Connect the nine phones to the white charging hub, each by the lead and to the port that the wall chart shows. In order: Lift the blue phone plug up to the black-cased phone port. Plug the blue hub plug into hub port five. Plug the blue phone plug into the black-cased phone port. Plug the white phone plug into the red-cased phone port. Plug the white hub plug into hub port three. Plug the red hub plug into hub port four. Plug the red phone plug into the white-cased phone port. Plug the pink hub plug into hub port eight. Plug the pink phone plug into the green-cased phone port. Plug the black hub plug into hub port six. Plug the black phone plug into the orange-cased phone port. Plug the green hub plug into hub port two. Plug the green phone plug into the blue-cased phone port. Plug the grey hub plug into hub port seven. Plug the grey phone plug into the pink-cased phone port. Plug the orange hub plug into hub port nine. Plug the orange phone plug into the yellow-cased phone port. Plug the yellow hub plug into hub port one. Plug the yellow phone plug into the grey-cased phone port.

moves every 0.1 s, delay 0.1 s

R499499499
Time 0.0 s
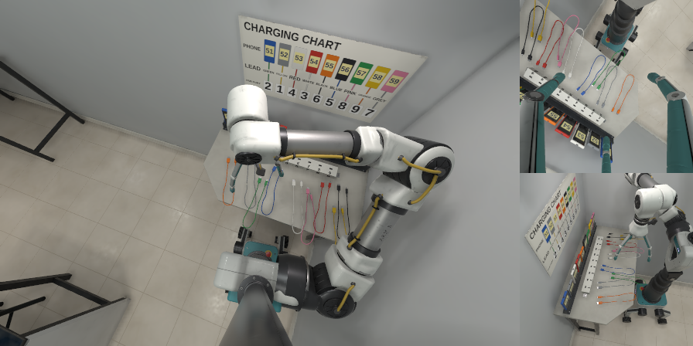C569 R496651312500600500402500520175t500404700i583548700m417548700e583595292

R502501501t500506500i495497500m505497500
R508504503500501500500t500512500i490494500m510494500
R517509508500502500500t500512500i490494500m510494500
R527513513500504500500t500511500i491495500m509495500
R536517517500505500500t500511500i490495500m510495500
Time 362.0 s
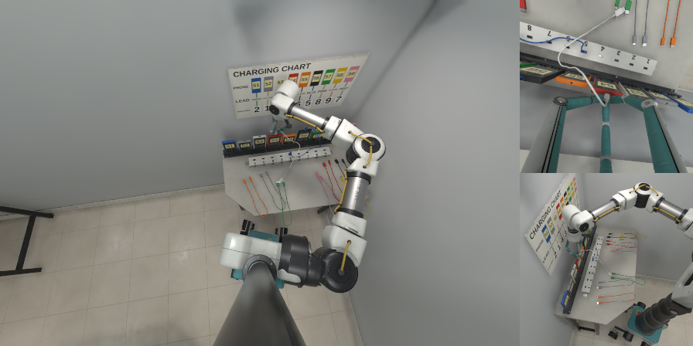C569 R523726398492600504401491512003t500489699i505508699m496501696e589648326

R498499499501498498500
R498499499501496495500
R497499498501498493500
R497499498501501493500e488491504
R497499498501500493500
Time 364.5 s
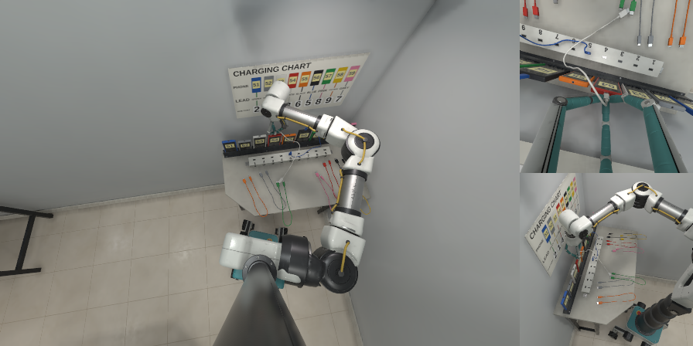C569 R522726398502600505401501513003t500489699i507507699m497501696e583644327

R500502499500498502500m506497498
R499502499500501501500
R499502499
R499502499500501500500
R499502499500499500500
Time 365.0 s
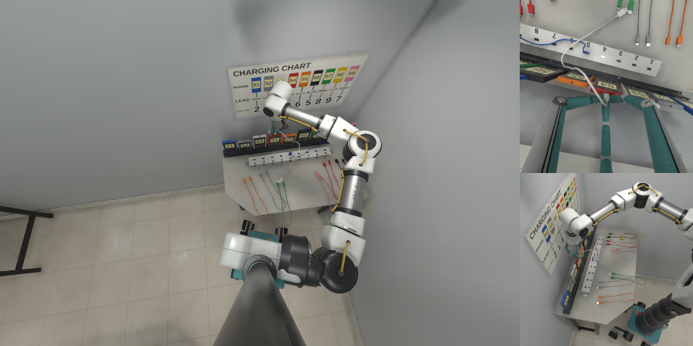C569 R522726398499600505401499513003t500489699i507507699m497501696e585645327

hold
hold
hold
R500500499
R500498499t500515495i488483492m506496497
R501497499500503502500
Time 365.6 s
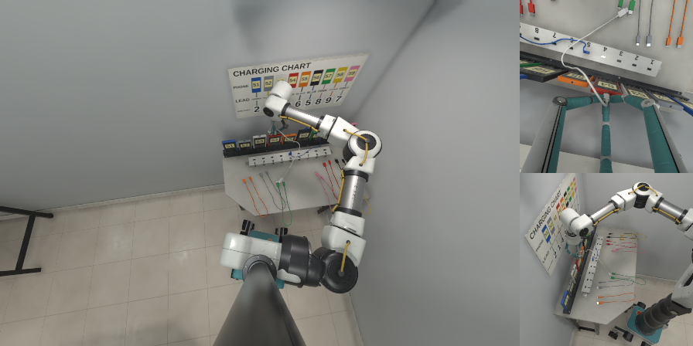C569 R522726398499600505401499512003t500489699i507507699m497501696e585645327

R502496499501506504500
R503495498502509506500
R503495498502510506500
R502497498
R500499499500504502500
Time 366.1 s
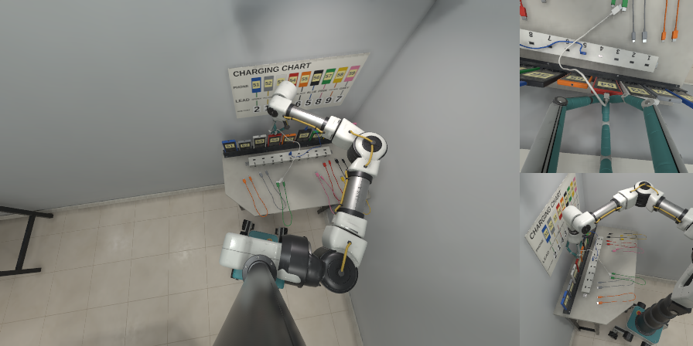C569 R523725397494600507403492522003t500489699i507507699m497500696e590645325

hold
hold
hold
hold
R499499500500500502500
R499499501500500504500
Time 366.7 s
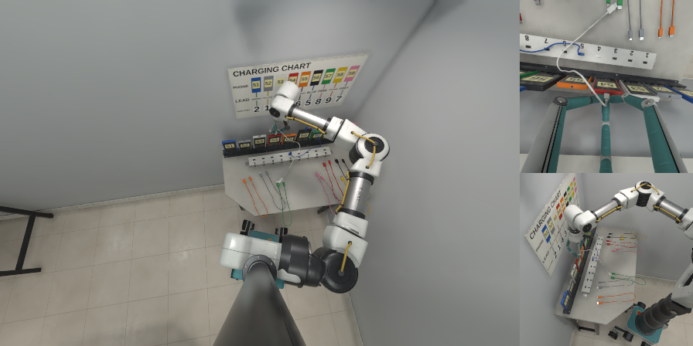C569 R523725397493599507403491524003t500489699i507507699m497500696e591646325

R499499501500500504500
R499500500
hold
R498501499
hold
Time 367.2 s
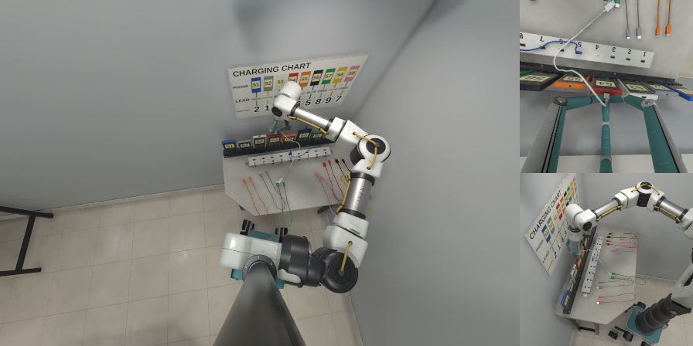C569 R523725398489599507404487524003t500489699i507507699m497500696e592647324

hold
R499500500
R498501499
Ri487483492m505497498
hold
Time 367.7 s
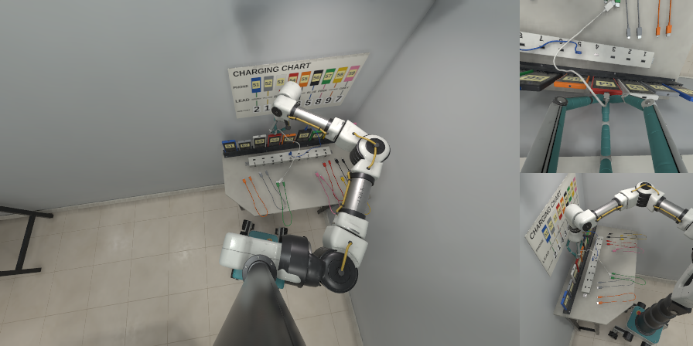C569 R522725398489599507404487524003t500489699i507507699m496500696e592647324

R499500499
hold
hold
R498500499500499499500
R497500499500498497500
R496500499501500495500
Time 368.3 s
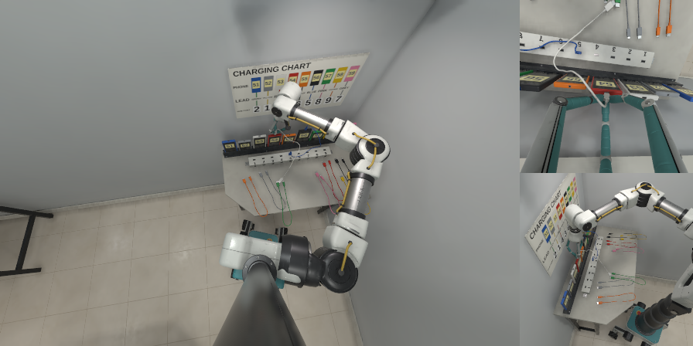C569 R522726398489599507404487524003t500489699i506507699m496500696e592647324

R496500498501502495500
R496500498501501495500
R496500498500498496500
R497501498500500496500
R498501498501503498500e496496502
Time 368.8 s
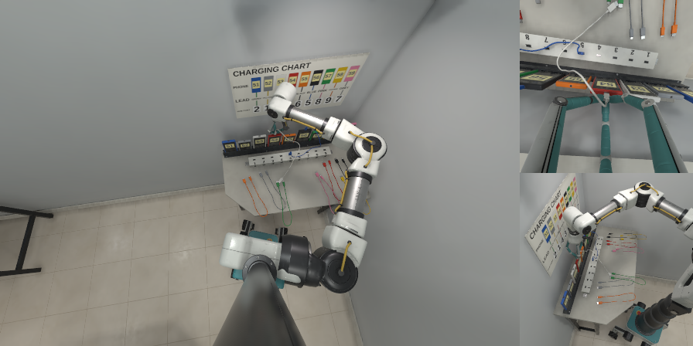C569 R522726398495600508403493523003t500489699i506507699m496500696e588646326

R498502498501501499500
R499501498500498500500
R499502499
R499502499500500500500
hold
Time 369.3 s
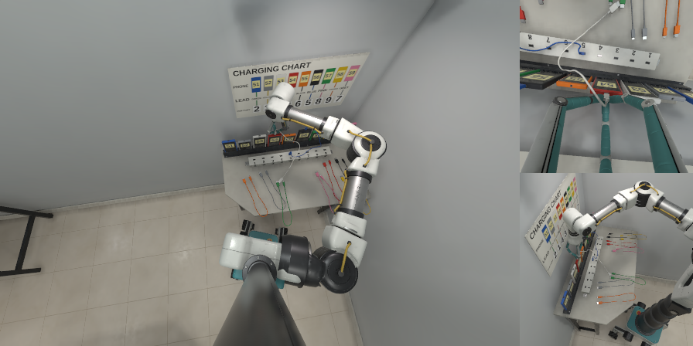C569 R522725398497600508403495522003t500489699i506507699m496500696e588644326

hold
hold
R498502499499498500500
R498502499499496500500
R498502499500498500500
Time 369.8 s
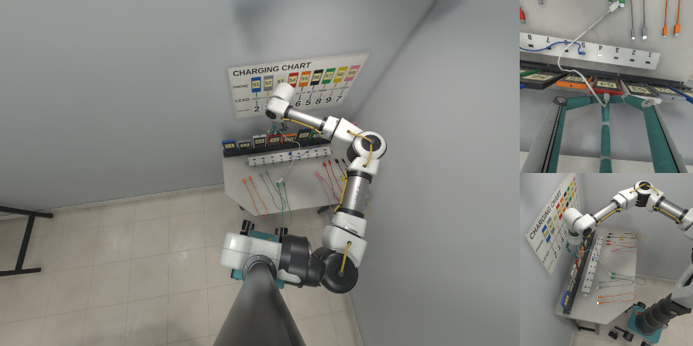C569 R522725398497600508403495522003t500489699i506507698m496500696e588644326

R498502499500502500500
R498503498500501500500
R498503498500498500500
R499503498500499500500
R499503498500502500500
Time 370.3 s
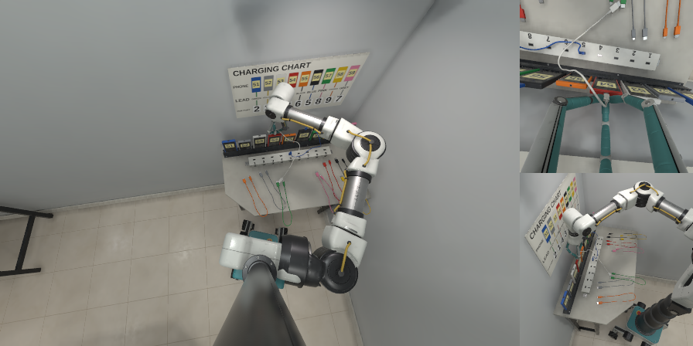C569 R522726398497600508402495521003t500489699i506507698m496500696e588645326

R499503498500501500500
R499503498500498500500
hold
R499504499499500500500i489483493m507498498
hold
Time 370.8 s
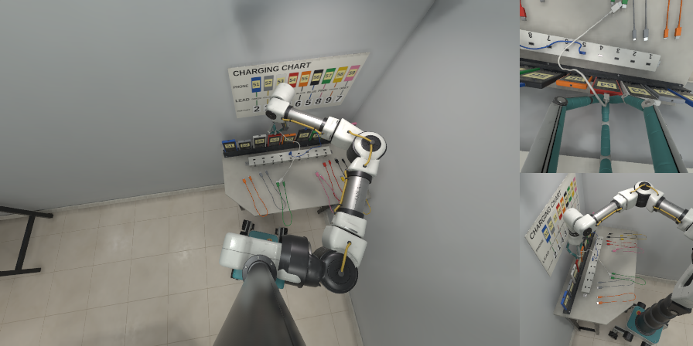C569 R522726398497600509402495520003t500489699i506507698m496500696e588645326

hold
hold
R498503498500498500500t500516494i488482492m508497497
R498504499500497500500
R498504499500500500500
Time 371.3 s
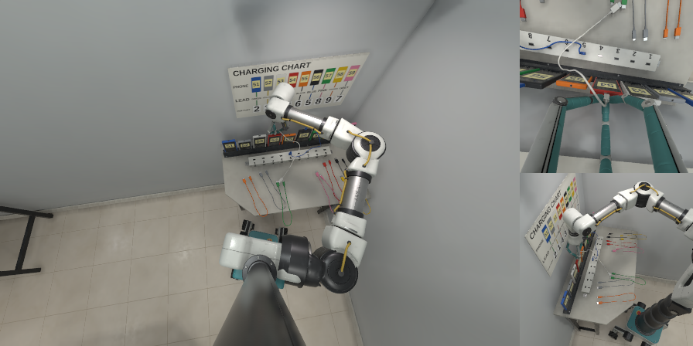C569 R522726398497600508402495520003t500489699i506507698m496500696e588645326

R498504499500503500500
R498504499500501500500
R498504498500498500500
R498505498500499500500
R498505497500502500500
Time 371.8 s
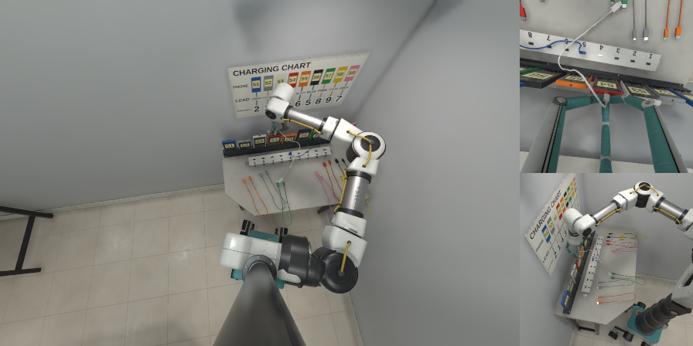C569 R522726398497600508402495520003t500489698i506507698m496500696e588645326

R499505498499501500500
R499505498499498500500t500516494i489481493m509497496
hold
R498506499500499500500
hold
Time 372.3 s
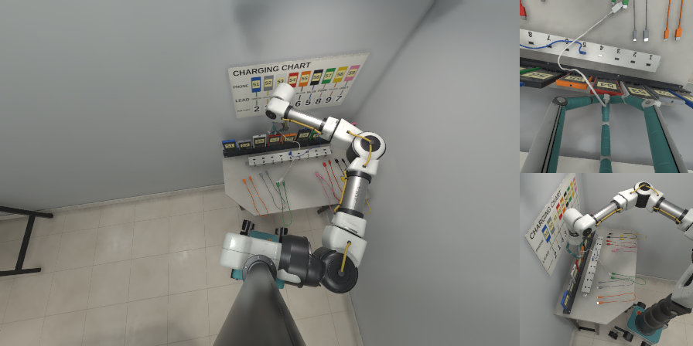C569 R522726398497600508402495519003t500489698i506507698m497500696e588645326

hold
hold
R498505499499499500500t500517494i488480493m508497497
R498505499499498500500
R498506499500500500500
R498506499500502500500i488480492
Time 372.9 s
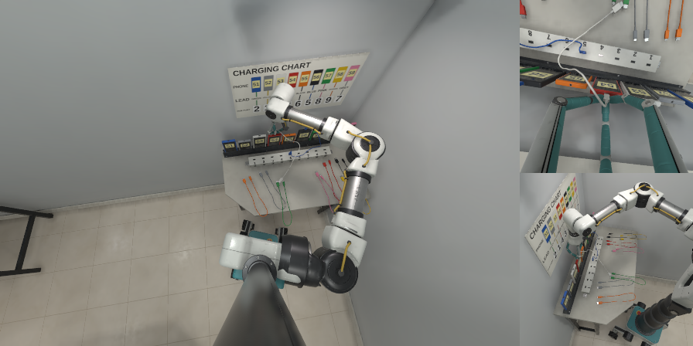C569 R522726398497600508402495518003t500489698i506507698m497500695e588646327

R499506499500501500500
R498506499499499500500
R498506499499499500500
R498506499500502500500
hold
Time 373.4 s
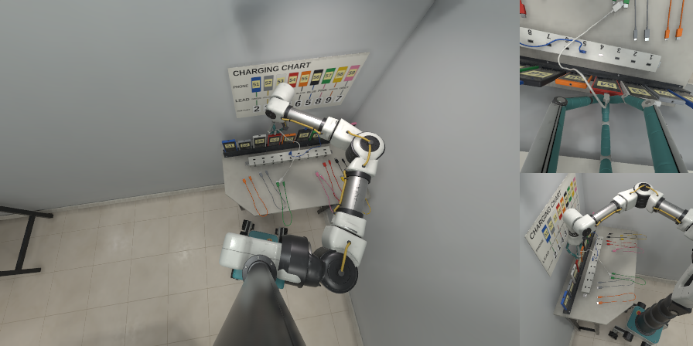C569 R522726398497600508402495518003t500489698i506507698m497500695e587646327

R498506498500501500500
hold
R498506498499499500500
hold
hold
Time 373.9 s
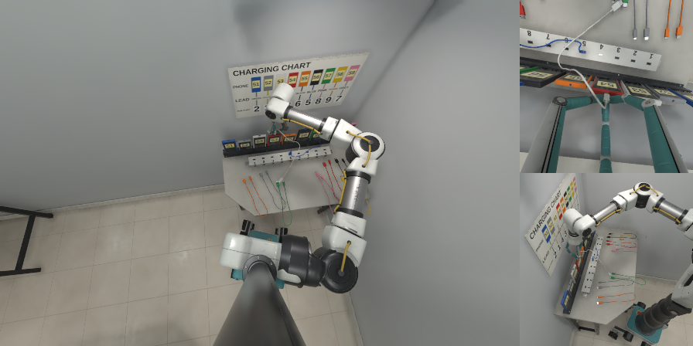C569 R522726398497600508402495520003t500489698i506507698m497500695e588646327

hold
R499506498500499500500
R499506498500498500500
R499506498500500500500i489479493m508498498
R499506498499502500500e500500500
R500506498499501500500
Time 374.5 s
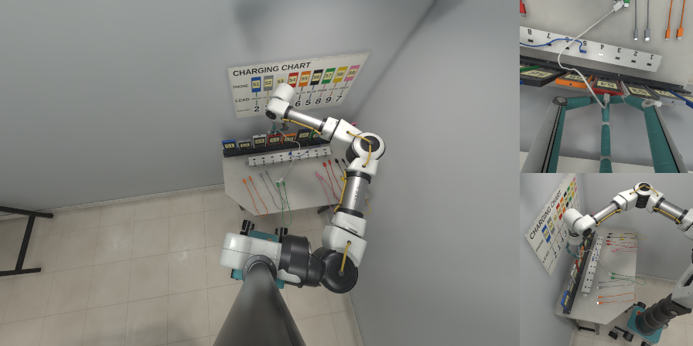C569 R522727398497600509402495519003t500489698i506507698m497500696e588646327

R500506498499498500500
R500506498500498500500
R500506498500501500500
hold
hold
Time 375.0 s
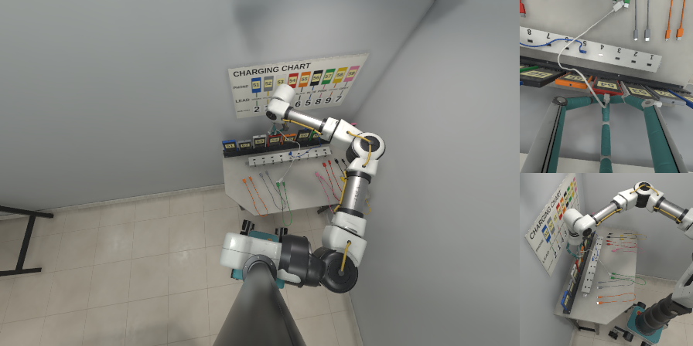C569 R522728398496600508402495519003t500490698i506507698m497500696e588646327

hold
R499506498499499499500t500518493m509497496
hold
R499507498499500499500i488478492
R500507498500502500500
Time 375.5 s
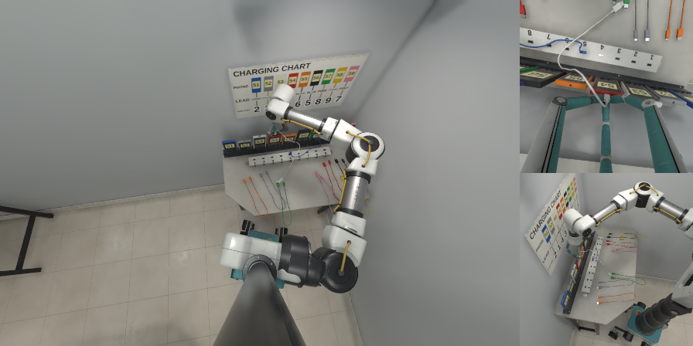C569 R522728398497600508402496518002t500490698i506508698m497500696e588646327

R500507497500501500500
R500507497500499500500
hold
R500507498499500500500
hold
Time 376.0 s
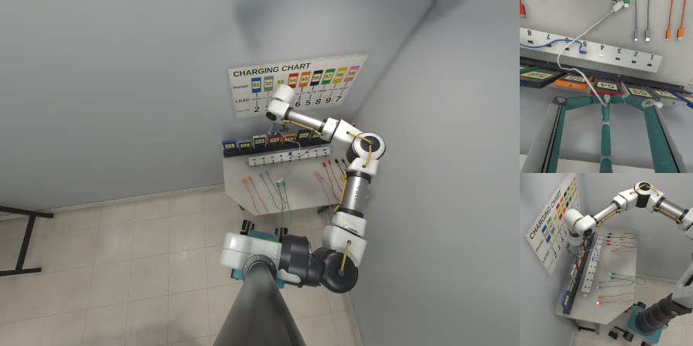C569 R522728398497600509402495518002t500490698i506508698m498500695e589646327

R500507498
hold
Rt500517494m507498498
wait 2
Rt500518494i487476491m508497497
hold
R499507499
hold
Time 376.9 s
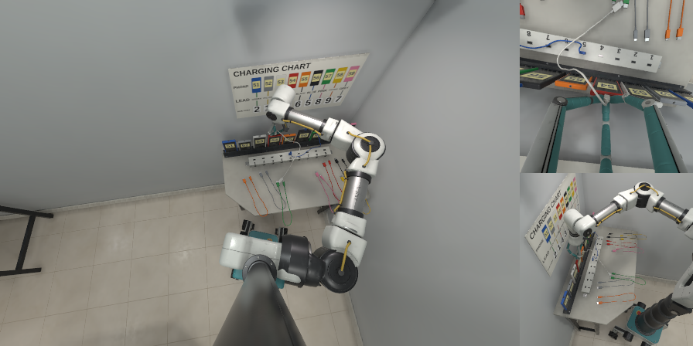C569 R522728398497600508402495519002t500490698i506508698m498500695e589647327

hold
R499507499
hold
R499507500
hold
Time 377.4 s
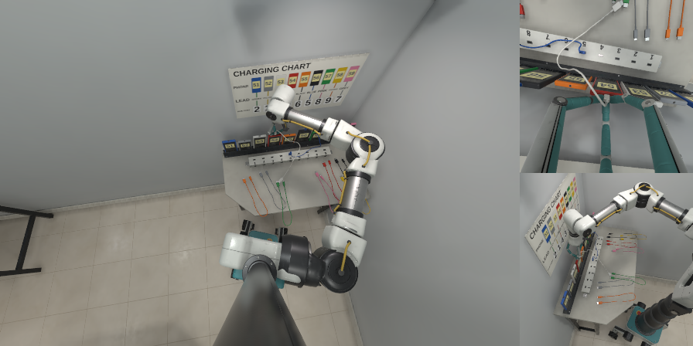C569 R522728398497600508402495519002t500490698i506507698m498500695e588647327

R500507499t500518493m507498498
hold
hold
hold
R500502498t500530486i473469481m521490489
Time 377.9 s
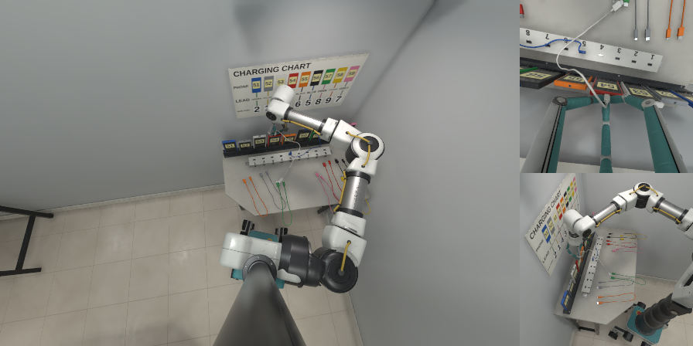C569 R522729398497600508402495519002t500490698i506508698m498500696e588647327

R500500498t500543477i457461466m537480476
R499499498t500544476i456460464m537480475
R499498499t500532484i466474477m526486484
Rt500507498i494491496m501500500
Rt500491503i511501503m486508506
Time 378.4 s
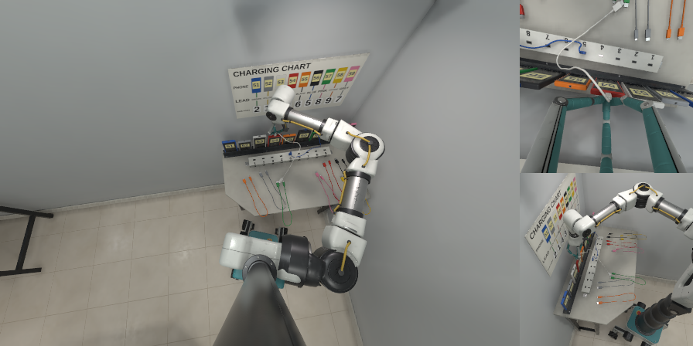C569 R522729397497600508402495519000t500493696i500508697m503499693e588647326

Rt500487503i515503503m482510506
R499498499t500490502i513502502m483510505
Ri509500501
Rm497502501
Ri501499500
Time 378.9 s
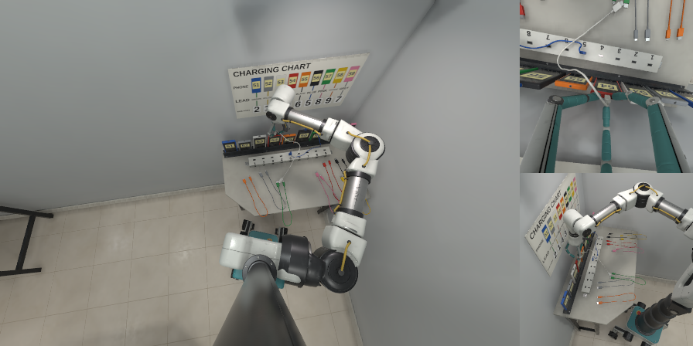C569 R522729397497600508402495519025t500481699i516510700m484509699e588647326

hold
R499496499
R499492499
R498487499
R498484499
R498481500
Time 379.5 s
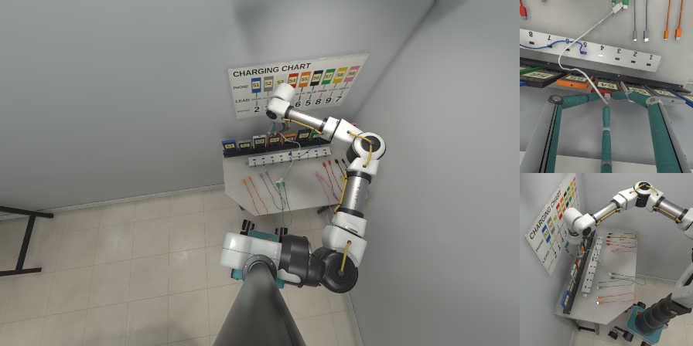C569 R522726397497600508402495519026t500481699i517510700m483510700e588646326

R499478501
R499470501e497484499
R498463500
R498461500
R498466499
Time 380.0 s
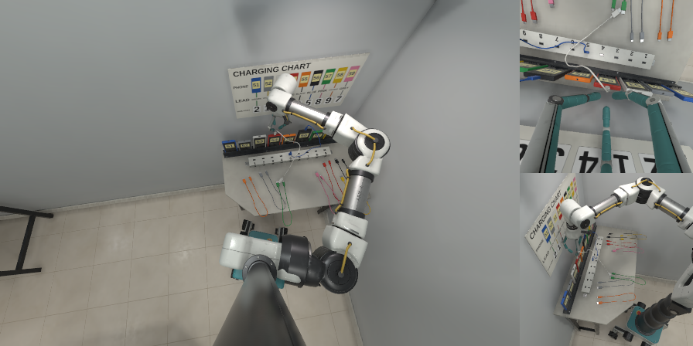C569 R522714398497600508402495519026t500481699i517510700m483510700e588640325

R499478499
R499489499
hold
hold
hold
R501500490t500501500i499499500m501499500
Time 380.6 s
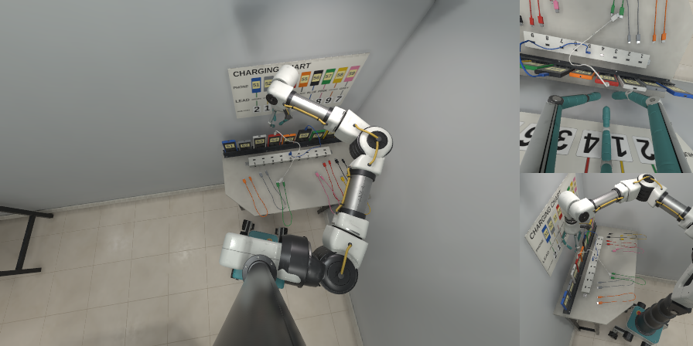C569 R522707398497600508402495519026t500481699i517510700m483510700e587636325

R503500480
R507501464e529497486
R510502452e536495481
R513503440
R514504435
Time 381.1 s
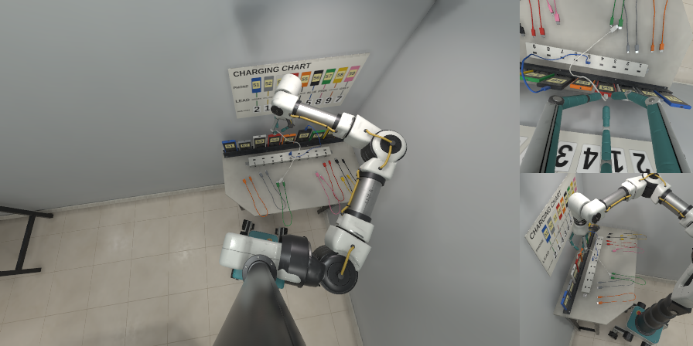C569 R525708386497600508402495519023t500482699i516509700m484509700e595635321

R513506436499497500500
R511509443499492499500
R508517456498480499500e525508483
R505525468497469499500
R503532478496458499500
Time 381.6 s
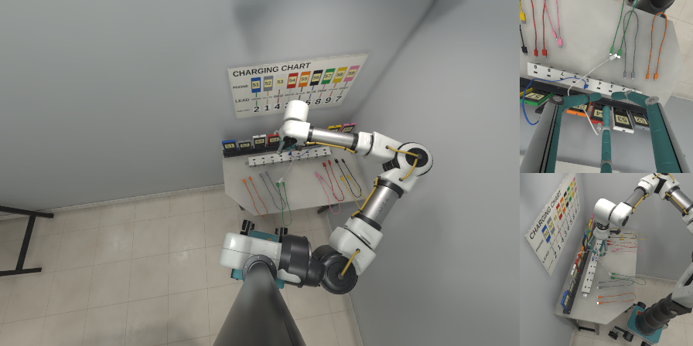C569 R530712362496600508400496506023t500482699i516509700m484509700e611636311

R501536483496453499500
R501536487497451500500e507522498
R501536488498452501500
R501536488498451502500
R501537487499450502500
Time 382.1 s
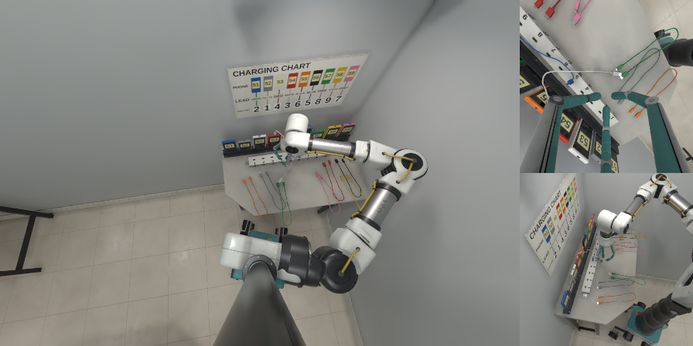C569 R531728355494600500420495441023t500482699i516509700m484509700e614644310

R501536488499451503500
R501535488499452504500e503521498
R501536488499452505500e505520496
R502537488500451505500e503520497
R501536488500452506500e504520496
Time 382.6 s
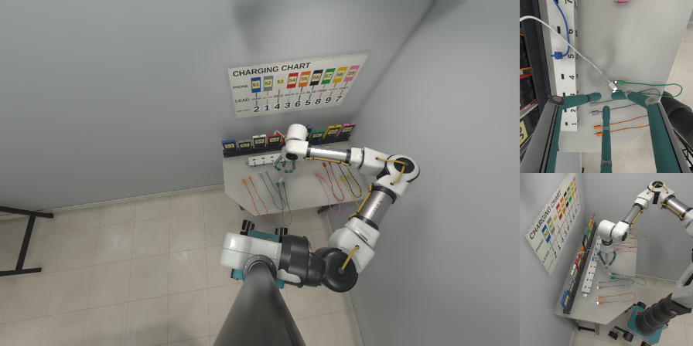C569 R532746349491599491488490401023t500482699i516509700m484509700e616656309

R501533489500455506500
R500526491500464505500
R500519493501474504500
R500510496501485502500
hold
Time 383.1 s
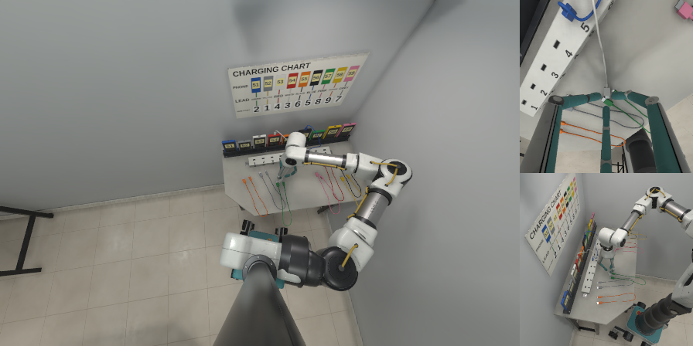C569 R533757345490599486538491408023t500482699i516509700m484509700e616662309

hold
hold
R500503501496500503500t500502500i497499500m503499500
R502508503492501507500t500503499i495498498m504498498
R504514505487501510500t500505498i492496497m508496497
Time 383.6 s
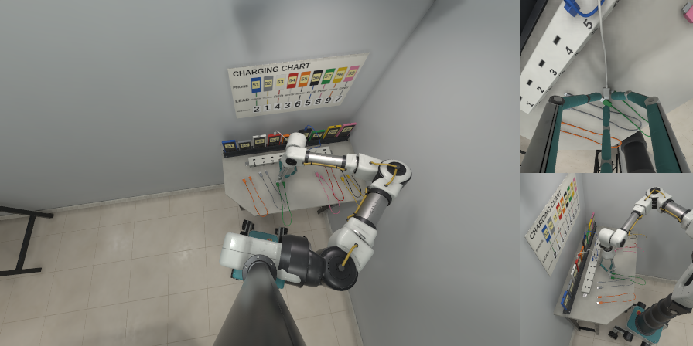C569 R533758346488598484540490409020t500483699i514508700m486508700e616662309

R505517506484501512500t500501500i499499500m501499500
R505517506483500513500t500503499i496497499m504497499
R504516506485500512500m503498499
R502514504490500508500t500498501i501501501m499501501e492516503
R500513501495500504500t500498502i505503502m495503502e494509503
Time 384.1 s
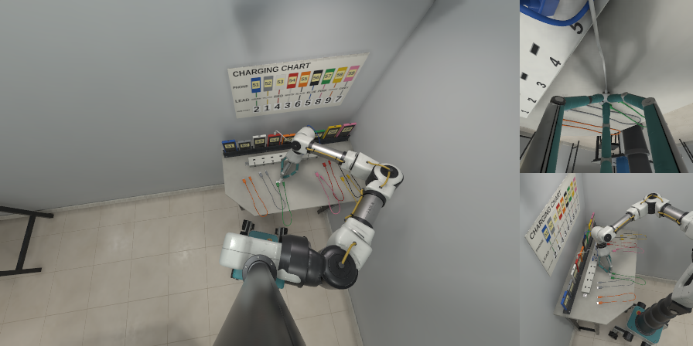C569 R534764347472588463542477412007t500488697i507504697m492504697e614670309

R499510500
R499508499
R499505499500500500500
hold
Rt500499500
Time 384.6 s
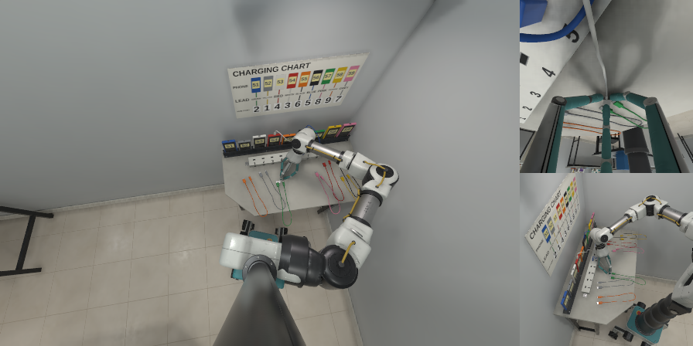C569 R534768347469587461542475413015t500487699i512507699m487507699e612673310

Rt500498500
Rt500503500i497497500m504498500
Rt500503501
Ri497498500m504498500
Rt500499500m501499500
Rt500504499i494496498m506496498
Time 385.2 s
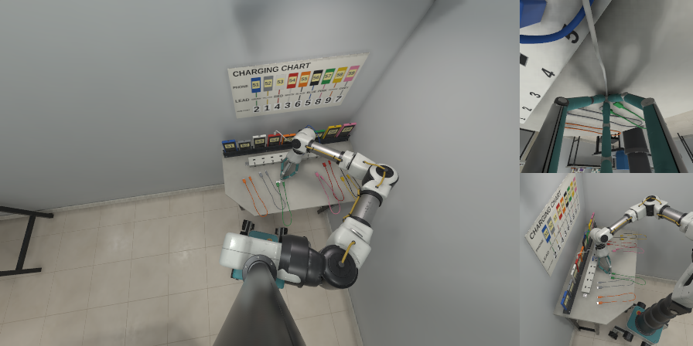C569 R534768347469587460542475413007t500490699i508505699m491505699e612673310

Ri493496498m507496498
Rt500504499m506497498
Rm507497498
Rt500503499i494497498
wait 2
R500500501
R501500503
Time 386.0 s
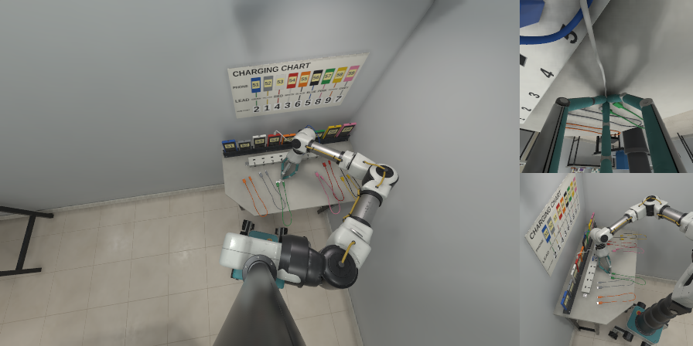C569 R534768347469587460542475413001t500494698i506503699m493503698e612673310

R505500508
R508500512m506497498
R509500513
R507499510t500494501i505503501m495503501
Rt500488501i511506501m490506501
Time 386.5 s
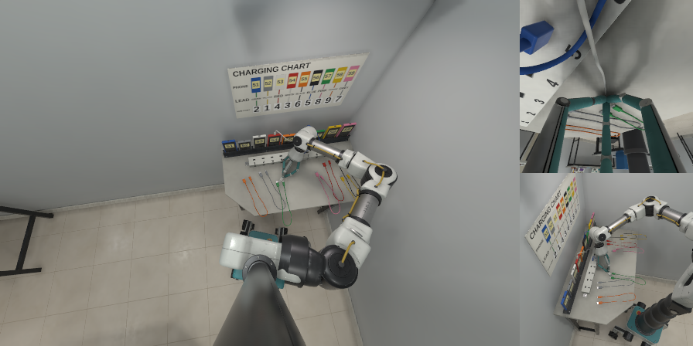C569 R537769350469586460542475413000t500494698i505503699m495503698e611674310

R501499502i511506501m490506501
R500500500t500490502i509505501
Rt500493502i507503501
Rt500493502
Rt500492502i506502501
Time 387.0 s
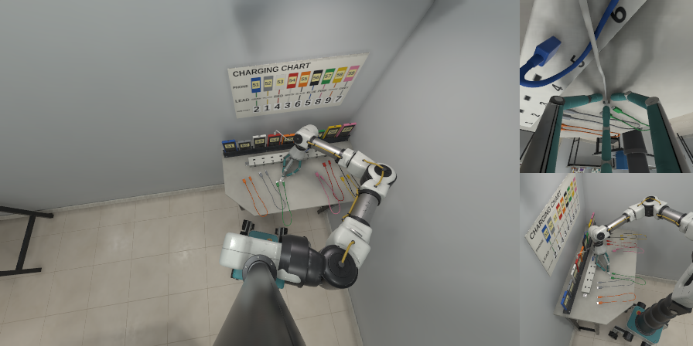C569 R538768352469587460542475413021t500485698i514509699m484509699e611674311

R500497499t500492502
R499492499501500499500t500492502
R497485497504500496500t500493502
R495480494509500493500t500504499i497498499m504498499e511480495
R493477490514500489500t500510498i492495498m507496498
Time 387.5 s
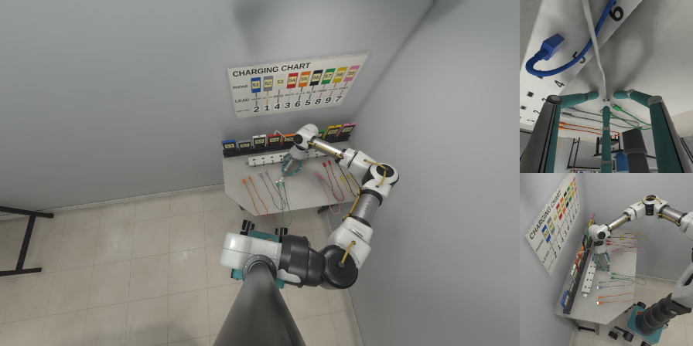C569 R538764351473589464542477412028t500478700i519511699m485509699e612670310

R491477488517500487500t500504499i498499500m499500500
R491480488517500487500i500500501
R491483491514500489500
R494489494509500493500
hold
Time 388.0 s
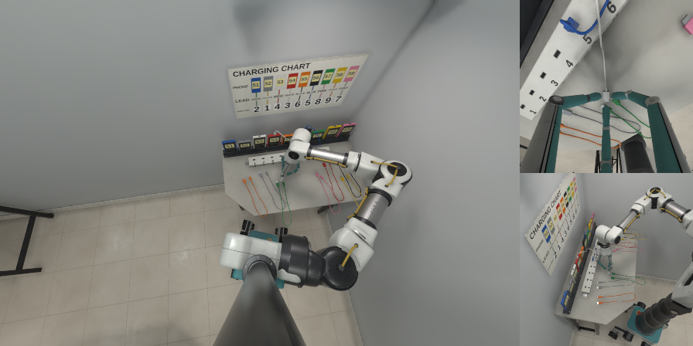C569 R536758350488598484539490408023t500482699i516509700m484509699e616663308

hold
hold
hold
hold
R497508496
R494517493501499500500
